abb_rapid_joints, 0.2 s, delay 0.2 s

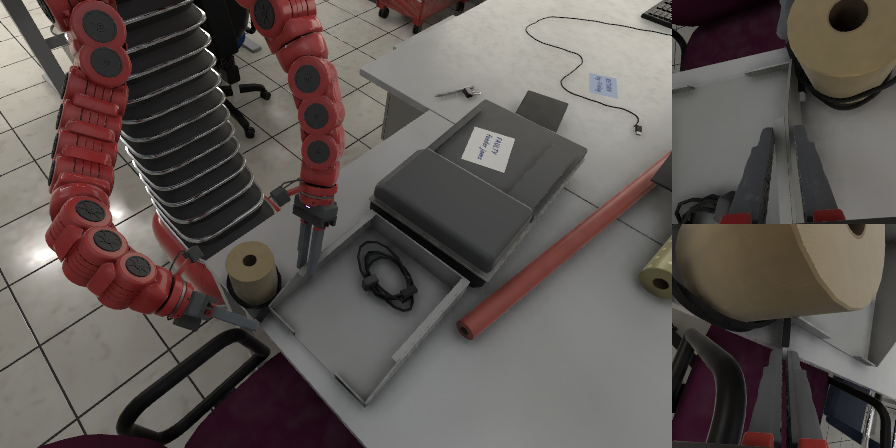R joints -1 10 22 13 81 -25 38, 666 -253 18, 51 51 -69, 72 18 67, 3. L joints -56 35 32 -13 29 -11 57, 664 -106 64, 27 -45 -85, -96 -4 -29, 19. Torso joints 670. Camera 981 -352 730, -42 43 -80, 69 72 2
T_ROB_R: MoveAbsJ [-0.5,10.2,21.9,13.3,80.7,-25.5,38.4], vmax, fine, tool0;
T_ROB_R: g_MoveTo 3.5;
T_ROB_L: MoveAbsJ [-56.1,35.1,31.8,-13.2,28.8,-11.4,57.1], vmax, fine, tool0;
T_ROB_L: g_MoveTo 19.2;
Set_torso [670.5];

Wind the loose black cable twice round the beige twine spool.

T_ROB_R: MoveAbsJ [-1.1,10.1,22.1,13.4,80.3,-25.3,39.6], vmax, fine, tool0;
T_ROB_R: g_MoveTo 13.5;
T_ROB_L: MoveAbsJ [-56.2,35.0,31.9,-13.2,28.9,-11.4,56.8], vmax, fine, tool0;
T_ROB_L: g_MoveTo 13.5;
